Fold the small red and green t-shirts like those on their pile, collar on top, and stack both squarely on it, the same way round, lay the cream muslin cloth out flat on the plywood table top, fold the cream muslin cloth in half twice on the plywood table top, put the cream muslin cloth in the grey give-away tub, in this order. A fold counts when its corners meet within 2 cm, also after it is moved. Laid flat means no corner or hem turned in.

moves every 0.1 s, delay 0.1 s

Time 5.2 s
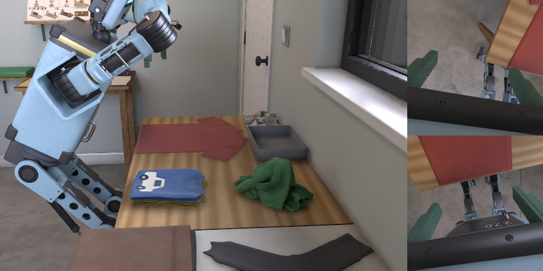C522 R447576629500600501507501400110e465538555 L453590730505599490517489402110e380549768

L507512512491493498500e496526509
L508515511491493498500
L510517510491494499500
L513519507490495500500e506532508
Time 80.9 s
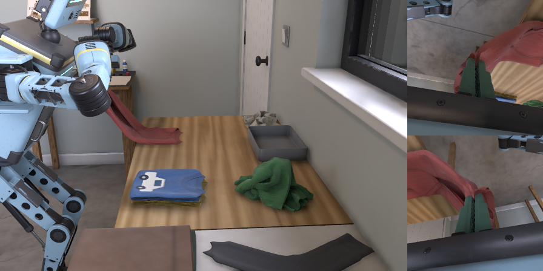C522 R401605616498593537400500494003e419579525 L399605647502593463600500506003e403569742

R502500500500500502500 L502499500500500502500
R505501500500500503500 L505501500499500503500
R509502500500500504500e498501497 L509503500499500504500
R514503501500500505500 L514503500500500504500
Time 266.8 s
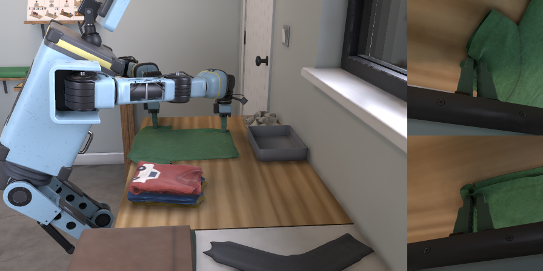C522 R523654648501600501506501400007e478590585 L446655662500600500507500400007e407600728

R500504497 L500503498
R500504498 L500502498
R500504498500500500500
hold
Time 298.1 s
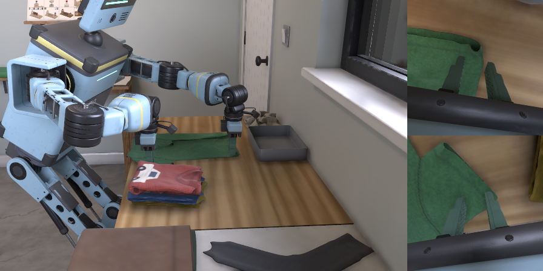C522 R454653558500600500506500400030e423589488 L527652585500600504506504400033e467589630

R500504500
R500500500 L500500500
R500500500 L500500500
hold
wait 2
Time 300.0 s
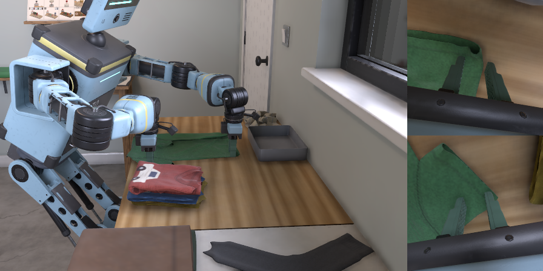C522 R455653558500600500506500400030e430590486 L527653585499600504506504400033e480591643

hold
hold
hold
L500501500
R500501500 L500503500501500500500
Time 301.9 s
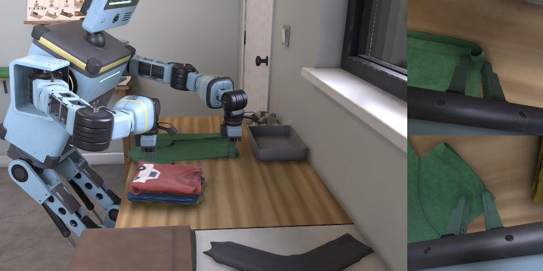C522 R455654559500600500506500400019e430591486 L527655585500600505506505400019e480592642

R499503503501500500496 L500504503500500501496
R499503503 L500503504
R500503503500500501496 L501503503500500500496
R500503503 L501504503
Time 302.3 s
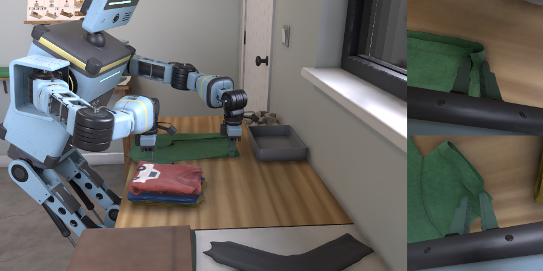C522 R455654560500600500506500400011e431591487 L527655586500600505506505400012e480592643

R500503503500500501497 L500504503500500500497
R499503503 L500503504
R499503503501500500497 L500503503500500501497
L500504504
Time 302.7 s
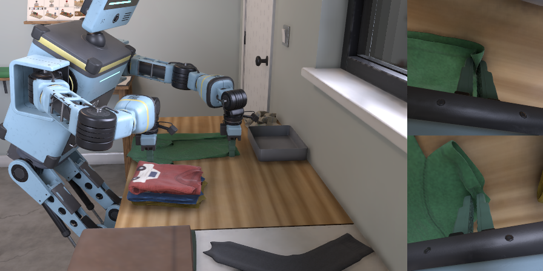C522 R455654561500600500506500400002e432591488 L527655587500600505506505400003e481592645

R500503502
L500503502501500500500
hold
L501504502
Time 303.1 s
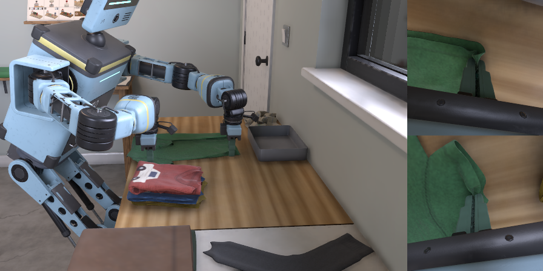C522 R455654561501600500506500400002e432592488 L527655587500600505506505400003e481592645

hold
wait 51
R500496501499500501500 L500500502498500500500
R499489502 L500497502497500500500
R500484503498500500500 L501495503496499500500
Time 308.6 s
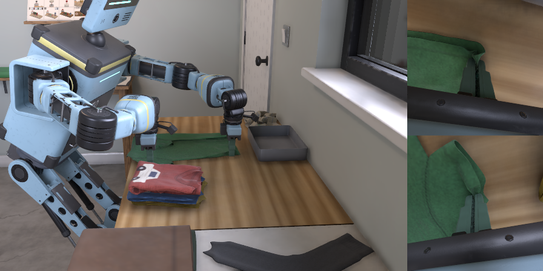C522 R455653561500600499506499400002e433590489 L527655588500600503506503400003e482592648

R500482504498499500500 L500493502495499500500
R500481505498499500500 L500493502495500499500
R499481507498500500500 L500493503494500499500
R499481510498500500500 L500492504494500500500
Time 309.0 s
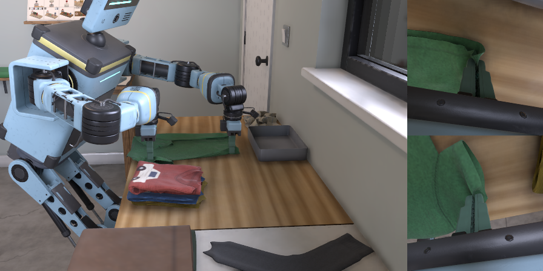C522 R454645563500600497506497400002e436586491 L527652588501600497506496400003e484592655

R499481513498500500500 L500492505494500500500
R499481515497500500500 L500492506494500500500
R499481518497500500500 L500493508493500500500
R499482521497500500500 L499493509493500500500
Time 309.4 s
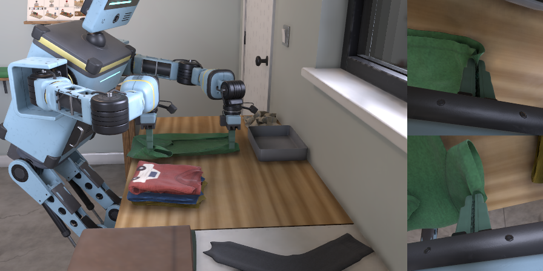C522 R454637569500600493506493400002e443581498 L527649591501599487506487401003e485592664

R499484524498500500500e518486526 L499494509493500499500
R498486526498500500500 L500494510493500499500
R498489527497500500500 L500495511492500500500
R498492529497500500500 L499497511492500500500
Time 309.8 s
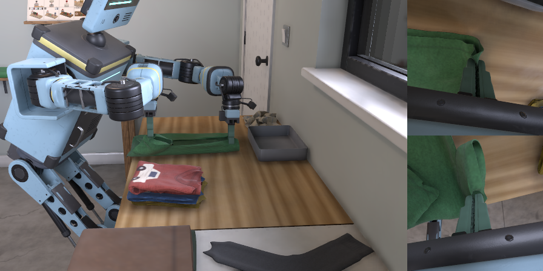C522 R453630580500599489506489401002e451576511 L527646595502597477506477403003e486594675

R498494530497500500500 L499498512492500500500
R498497531498500500500 L500498512492500500500
R498501531498500500500 L500500512492500499500
R498504529497500500500 L499501511493500499500
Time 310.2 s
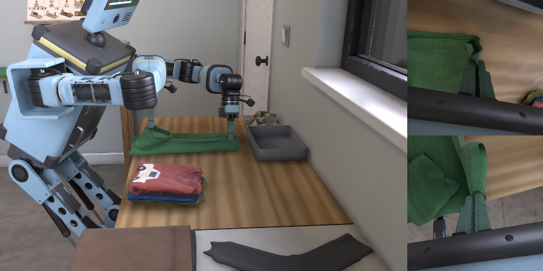C522 R453628593500599485506485401002e457574526 L526645600502594465506465406003e484597685

R498505528497500499500 L499501511493500500500
R498508526498500499500 L499502510492500500500
R498511525498500500500 L500504510492500499500
R498513522498500500500 L500505509493500499500
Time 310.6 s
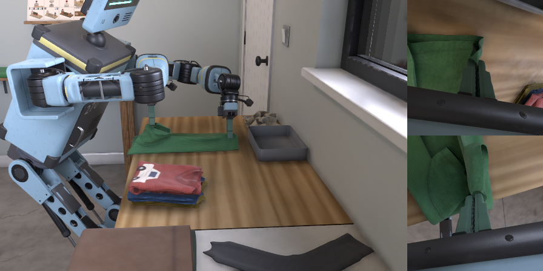C522 R452631605501598481506481402002e460576541 L526646604503589455506455411003e482600694

R499514520498500500500 L500504508494500500500
R499515517498500500500 L499505506494500500500
R499516514498500500500 L500506505494500499500
R499517510498500500500 L500506505494500500500
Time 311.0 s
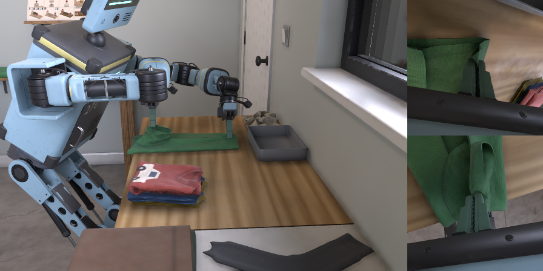C522 R451638614500597477506477403002e461579550 L526648608504584446505446416003e479604700

R499516508498500499500 L500505503494500500500
R499515506498500499500 L500506502494500500500
R499514505498500500500 L500505501495500499500
R500514503 L500505501495499499500
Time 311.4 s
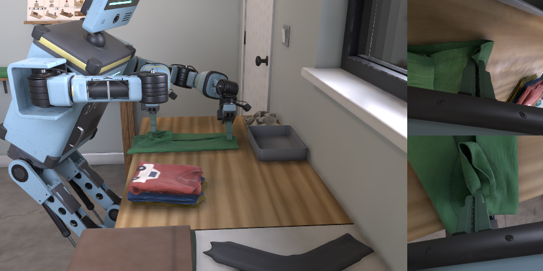C522 R451644616501597474506474404002e460582555 L526650609503580440505439421003e476607703

R500513502499500500500 L500504501496500500500
R500508501 L500503501
L500501500499500500500
L500500500
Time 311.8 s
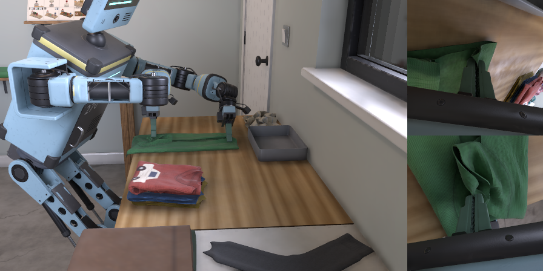C522 R451648617501596473506473404002e460584557 L526652609504577436505436423003e475609704

hold
hold
hold
R500500500500500500505 L500500498500500500504
R500501501499500500507 L500500497500500500506
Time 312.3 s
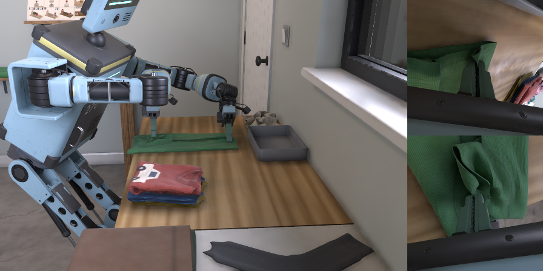C522 R451648617501596473506473404008e460584557 L526652609504577436505436424007e475609704

R500501502 L500500497
R499500503500500500506 L501499498500500500504
R499500502
R500500502500500500506 L500498499500500500505
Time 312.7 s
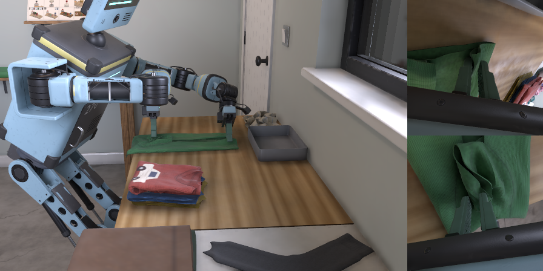C522 R451648618501596472506472404014e460584558 L526651608504577436505436424011e476609704

R500500502 L499497499
R500500503 L500496500
R500498503501500500500 L500495502
R500496503502500500503 L500494504500500500503
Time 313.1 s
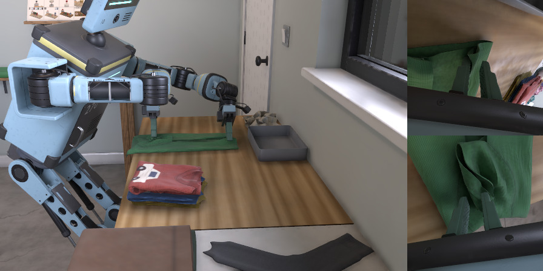C522 R451648619501596473506473404020e460584559 L526650608504577436505436424016e476608704

R500491503 L500491507
R500487503502500500500 L499489510
R500487502 L498488512501500500500
R500489500502500500496 L498488513503500500500
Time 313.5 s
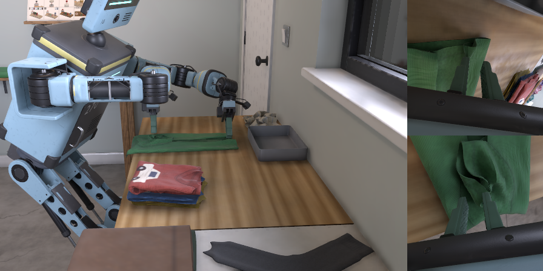C522 R451643620501597475506475403023e460582558 L526645612504577436505436423019e475606707

R500491497502500500500e501492491 L498489513507500501500
R501493492502500500496 L497490514510500501500
R503494488503500500500 L496491515511500501500
R503495485503500500497 L495490516511501500500
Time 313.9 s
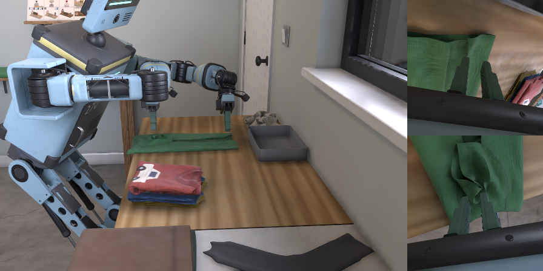C522 R451640618501598479506479402017e461580553 L524641618504584447506446416019e476600709

R503496483502500500500 L494491515511501500500
R503497482501500501500 L494492514510500501500
R503498482501500501500 L495492513508500501500
R503499484502500500500 L496493512507500501500
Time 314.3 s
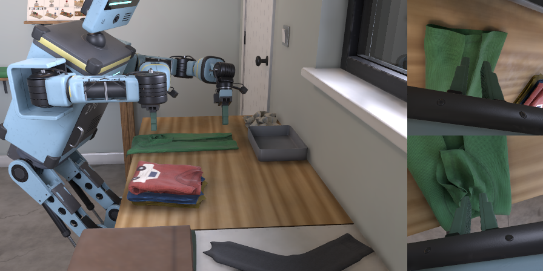C522 R453638610500598482506482402014e460579544 L522637625503591459506459409019e477595710

R502499491 L497496507
R501500497500500500497 L499498502
R500500500499500500497
hold
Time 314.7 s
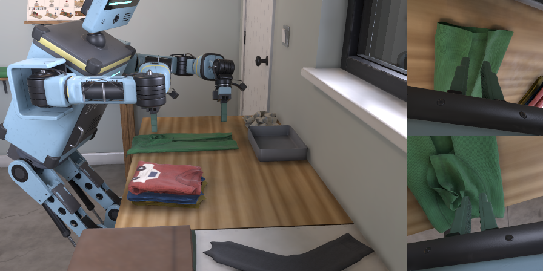C522 R453638607501598483506483402011e460579541 L521636626502593462506462408019e477594710

R500500500500500500500
hold
hold
hold
R499503499501500500503
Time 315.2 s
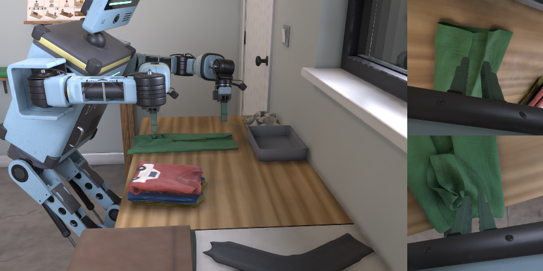C522 R453638607501598483506483402011e460579541 L521636626502593462506462408019e477594710

R499506498501500500497
R498508498501500500500
R498509499501500500500
R499509499502500500500
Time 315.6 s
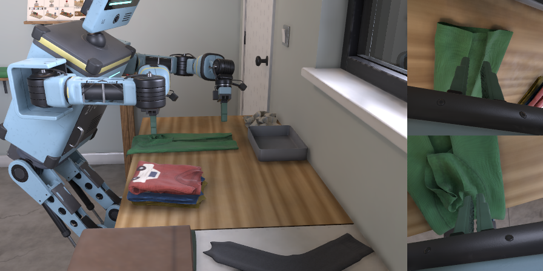C522 R452641607501599484506484401006e460581539 L521636626502593462506462408019e477594710

R499509500
R499509501501500500500
R498510502
R498510504500500501504
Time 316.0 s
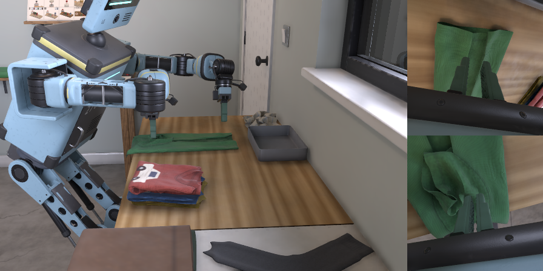C522 R452645607501599486506486401006e460584539 L521636626502593462506462408019e477594710

R499510506500500500504
R499507509501500500497
R498504511
R497501514502500500497
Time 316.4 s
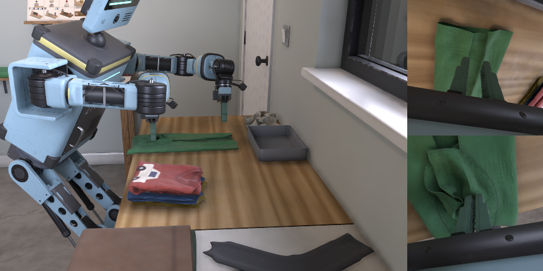C522 R451649611500599487506487401000e460586542 L521636626502593462506462408019e477594710

R498501517502500500500
R498501519502500500507
R498501518502500500500
R498500516502500500500
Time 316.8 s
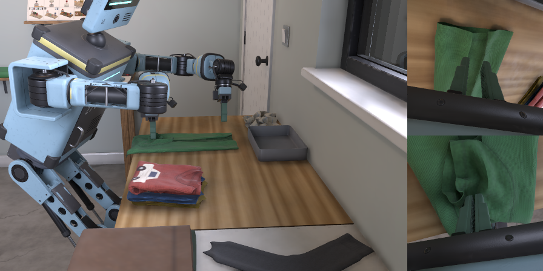C522 R450649618500599489506489401004e460587548 L521636626502593462506462408019e477594710

R499500514502500500500
R499501513502500500497
R499501512502500500503
R499501510503500500500
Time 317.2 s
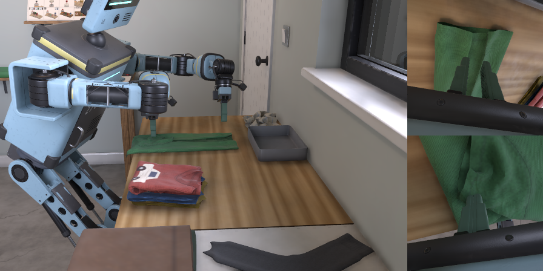C522 R450649624500600492506492401000e460588552 L521636626502593462506462408019e477594710

R500500508
R500499506502500500500
R500497505502500500504
R501493503502500501500
